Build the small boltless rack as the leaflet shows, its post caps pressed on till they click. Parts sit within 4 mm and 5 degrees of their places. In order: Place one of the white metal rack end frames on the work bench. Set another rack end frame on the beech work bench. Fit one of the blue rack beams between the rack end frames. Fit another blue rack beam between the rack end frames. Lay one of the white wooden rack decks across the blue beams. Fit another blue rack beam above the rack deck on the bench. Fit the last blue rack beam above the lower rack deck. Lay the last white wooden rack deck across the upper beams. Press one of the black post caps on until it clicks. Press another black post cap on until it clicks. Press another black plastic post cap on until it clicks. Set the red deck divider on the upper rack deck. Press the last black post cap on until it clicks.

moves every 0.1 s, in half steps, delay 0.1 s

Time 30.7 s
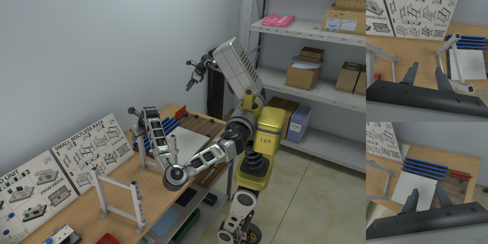C534 R498696631445584506511500599044e590684644 L436696505462584539572500569044e482684426

B500500495
B500500487
B500500477
R502500502 L500500502 B500500468
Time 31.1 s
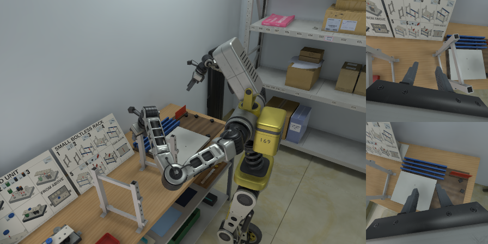C534 R502696634446584508514500599044e594684643 L436696511464584541575500567044e479684429

B500500460
L502500502 B500500452
R502500500 B500500445
B500500438
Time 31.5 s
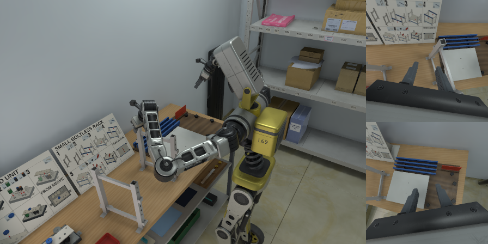C534 R517696642447584514526500596044e613683639 L437696528469584545582500557044e468684445

B500500432
L500500502 B500500428
B500500425
R502500500 B500500422
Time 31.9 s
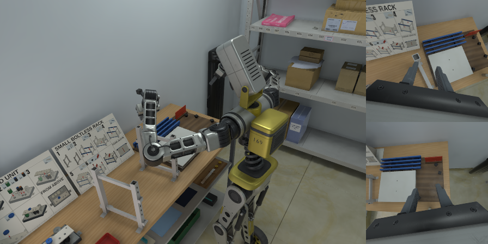C534 R550696653452584527549500587044e640683629 L444696562480584551593500536044e455684471

B500500420
B500500420
B500500421
B500500423
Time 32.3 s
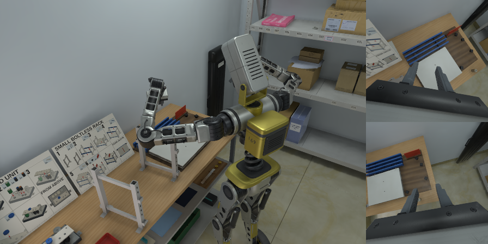C534 R585696656460584537569500573044e666683610 L460696593493584554599500512044e449684502

B500500427
B500500431
B500500435
B500500441
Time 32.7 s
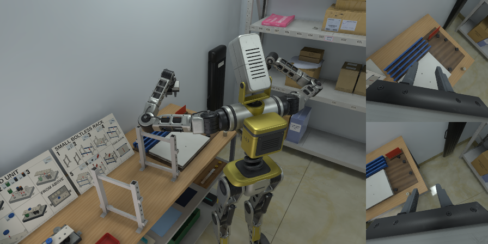C534 R612696652468584544581500558044e685683589 L477696614504584554600500493044e449684530

R498500502 B500500449
L498500498 B500500456
B500500464
B500500473
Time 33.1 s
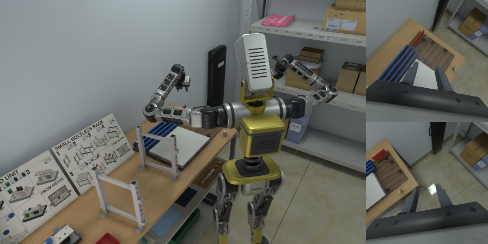C534 R632696645475584549589500545044e694683574 L494696628512584553597500478044e452684547

B500500483
R498500502 L496500499 B500500492
hold
hold
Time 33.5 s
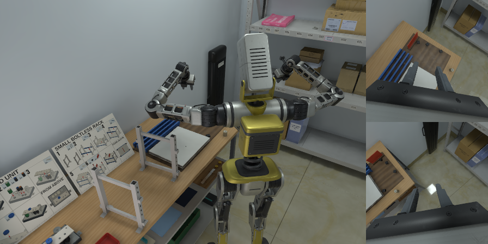C534 R638696643477584550591500541044e696684570 L498696632514584553596500473044e453684551

hold
hold
L487522496496504501500
L469546492493506503495
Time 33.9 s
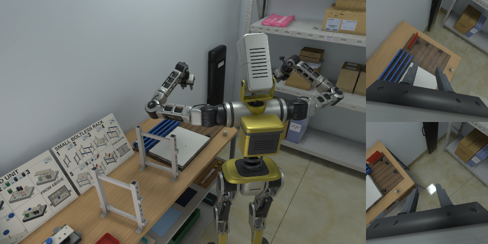C534 R638696643477584550591500541044e696683570 L496699631515585551596500471043e453684550

L455566488491508504500
L448578485487512506500
L446584484487512506500
L444586486487512506495
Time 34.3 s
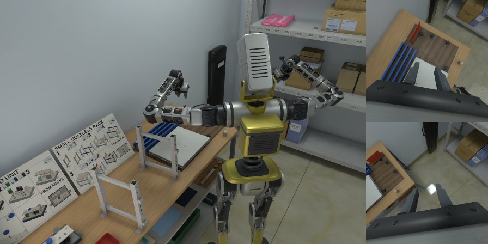C534 R638696643477584550591500541044e696684570 L487714629515589543594501465039e450687542

L444584486486512508500
L444584484486512508497
L444584484487512506500
L444584484487510506497
